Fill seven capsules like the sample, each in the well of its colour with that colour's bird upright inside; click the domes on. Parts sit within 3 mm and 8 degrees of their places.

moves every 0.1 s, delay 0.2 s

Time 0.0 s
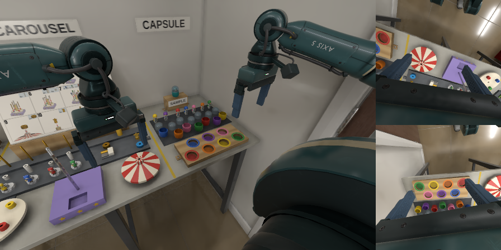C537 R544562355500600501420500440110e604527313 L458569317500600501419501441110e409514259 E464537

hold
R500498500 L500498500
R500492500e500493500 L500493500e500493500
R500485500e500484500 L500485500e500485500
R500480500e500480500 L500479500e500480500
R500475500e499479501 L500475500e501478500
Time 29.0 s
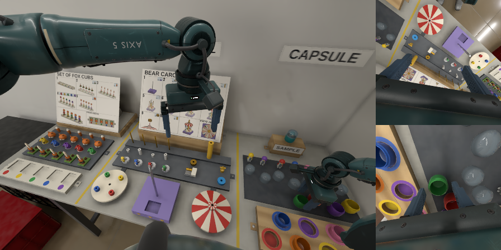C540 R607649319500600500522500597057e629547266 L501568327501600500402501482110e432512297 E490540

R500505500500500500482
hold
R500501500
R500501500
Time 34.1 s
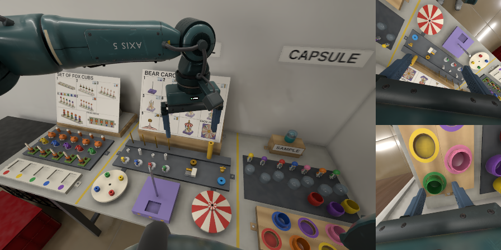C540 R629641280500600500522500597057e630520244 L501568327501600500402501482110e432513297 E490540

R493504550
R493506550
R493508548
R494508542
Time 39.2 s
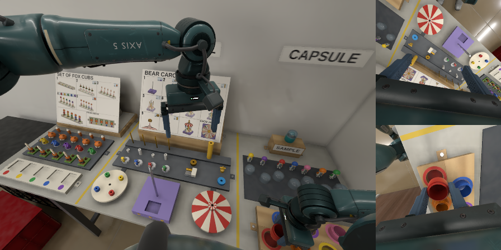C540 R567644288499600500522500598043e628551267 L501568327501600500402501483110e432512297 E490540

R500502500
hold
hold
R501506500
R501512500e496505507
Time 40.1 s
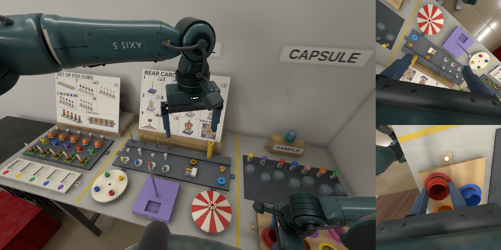C540 R567650288499600500522501597043e627555269 L501568327501600500402501482110e432512297 E490540

hold
R500501500
hold
hold
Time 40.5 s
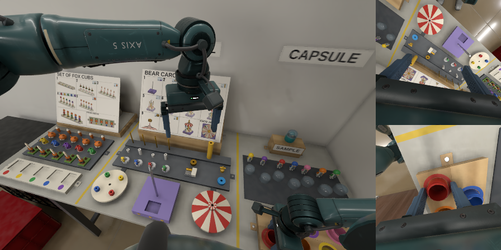C540 R567652288500600500522500597057e627555270 L501568327501600500402501482110e432512297 E490540

R500499500
hold
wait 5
R500492500
R502482501
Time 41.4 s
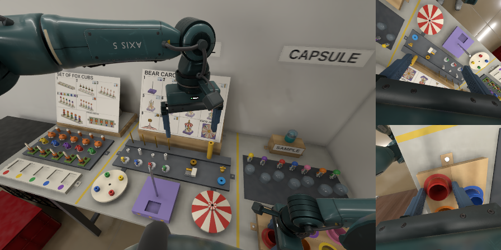C540 R567652288500600500522500597057e627555270 L501568327501600500402501482110e432512297 E490540

R510476503
R520474507
R533481511
R543490514
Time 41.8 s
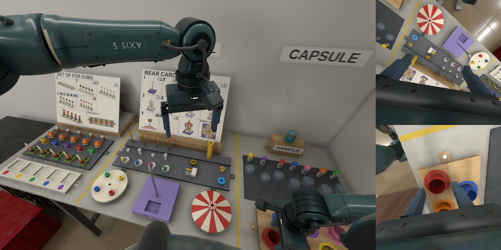C540 R570643289500600500522500597057e630546265 L501568327501600500402501482110e432512297 E490540

R548497516
R549500517
R549502516
R548503516
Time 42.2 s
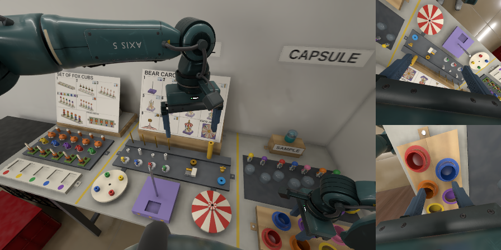C540 R589639296500600500522500597057e631535257 L501568327501600500402501483110e432512297 E490540

R548504516500500500500
R548505516
R548505516500500500500
R546506516
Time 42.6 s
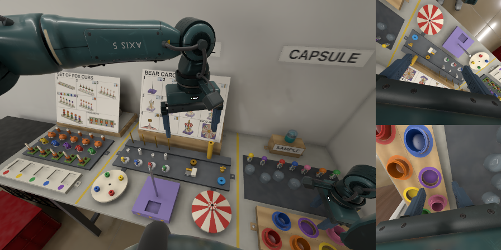C540 R611641303500600500523500597057e631533255 L501568327501600500402501482110e432512297 E490540

R541506514
R532506511500500500500
R522507507
R513507505
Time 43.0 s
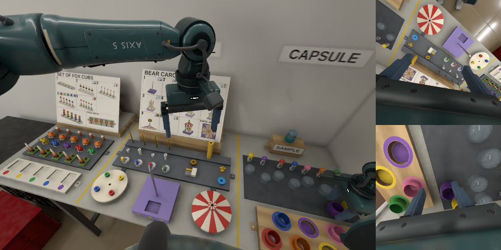C540 R630644310500600500523500597057e631536258 L501568327501600500402501482110e432512297 E490540

R506504502
R502502500500500500500
hold
R500500500
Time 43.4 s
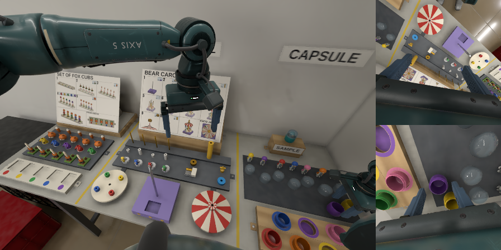C540 R635646312500600500523500597057e631538259 L501568327501600500402501482110e432512297 E490540

R500501500
R500506500
R501511500
R501512500
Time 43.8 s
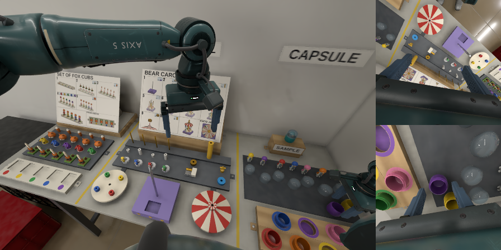C540 R635647312500600500523500597057e631539260 L501568327501600500402501482110e432512297 E490540

R500511500
R500507500
R499505500500500500482
hold
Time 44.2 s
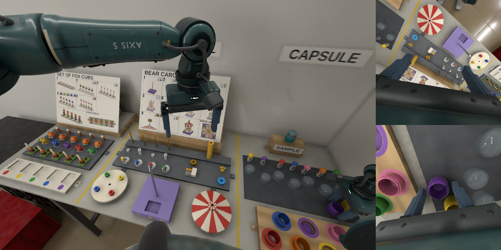C540 R635652312500600500523500597057e631541261 L501568327501600500402501483110e432512297 E490540

R500502500
hold
hold
R500492500500500500493
R498483499500500500504
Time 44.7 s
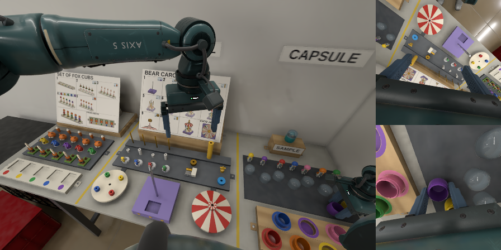C540 R635653312500600500523500597043e631542262 L501568327501600500402501482110e432512297 E490540

R489476495
R479476491
R468483486e501484486
R458491482500500500500e501491487
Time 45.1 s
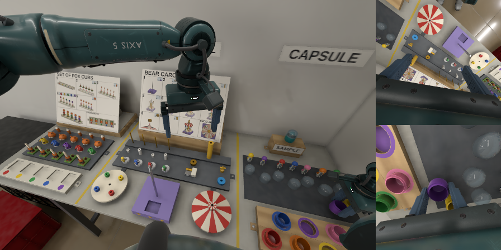C540 R632645310500600500523500597043e631535257 L501568327501600500402501482110e432512297 E490540

R454497480e500494494
R455501480500500500500e500498498
R460506482e500504502
R469508487500500500500
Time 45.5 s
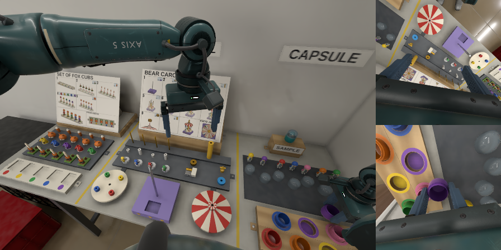C540 R613641302500600500523500597043e632532254 L501568327501600500402501482110e432513297 E490540

R481512492
R492512497
R497508499
hold
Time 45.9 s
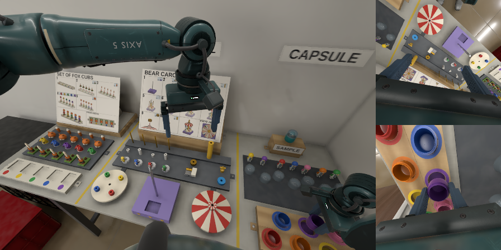C540 R602645297500600500523500597043e632535256 L501568327501600500402501483110e432512297 E490540

hold
hold
R500506500
R500511500
